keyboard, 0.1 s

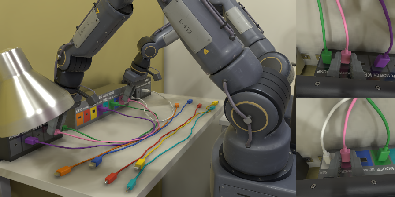R -85 294 1165, -37 91 19, -44 0 -90, 17. L -267 294 801, -35 92 17, -45 -1 -89, 17. Base. Camera 345, 0 25 97, 100 0 0

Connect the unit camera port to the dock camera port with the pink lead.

R> x17 L> x17
